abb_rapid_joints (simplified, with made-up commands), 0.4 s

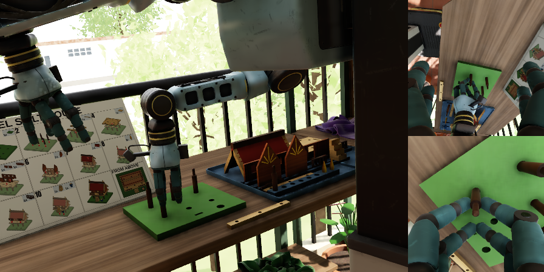R joints 46 2 -78 74 45 -86 109, 405 54 60, 0 0 -100, 76 -65 0, 8, tips 19 -12 131, 19 12 131, -19 7 129, -19 -6 129. L joints 47 71 -47 115 88 -88 -137, 423 278 258, 2 -21 -98, 100 7 0, 112, tips 19 66 131, 19 -66 131, -19 -66 131, -19 66 131. Torso joints 799. Base. Camera -298 556 398, 73 -65 -23, -68 -73 -11
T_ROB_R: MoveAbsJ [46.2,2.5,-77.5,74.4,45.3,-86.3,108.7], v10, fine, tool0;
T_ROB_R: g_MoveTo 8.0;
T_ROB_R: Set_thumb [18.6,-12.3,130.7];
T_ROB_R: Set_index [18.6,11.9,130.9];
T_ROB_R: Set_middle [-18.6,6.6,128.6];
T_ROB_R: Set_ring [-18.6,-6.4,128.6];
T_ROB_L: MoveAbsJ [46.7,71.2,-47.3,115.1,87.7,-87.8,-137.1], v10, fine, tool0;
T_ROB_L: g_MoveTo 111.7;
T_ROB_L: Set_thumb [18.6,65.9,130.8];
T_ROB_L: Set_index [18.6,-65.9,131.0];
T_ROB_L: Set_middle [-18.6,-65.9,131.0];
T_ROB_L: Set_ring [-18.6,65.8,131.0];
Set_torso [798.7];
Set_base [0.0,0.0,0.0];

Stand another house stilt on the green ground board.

T_ROB_R: MoveAbsJ [46.1,2.5,-77.6,74.3,45.3,-86.2,108.7], v10, fine, tool0;
T_ROB_R: g_MoveTo 21.7;
T_ROB_R: Set_thumb [18.6,-18.7,130.9];
T_ROB_R: Set_index [18.6,19.2,130.6];
T_ROB_R: Set_middle [-18.6,16.6,130.6];
T_ROB_R: Set_ring [-18.6,-16.4,130.7];
T_ROB_L: g_MoveTo 111.1;
T_ROB_L: Set_index [18.6,-66.2,131.1];
T_ROB_L: Set_middle [-18.6,-66.2,131.1];
T_ROB_L: Set_ring [-18.6,66.4,130.9];
Set_base [-0.1,0.1,0.0];
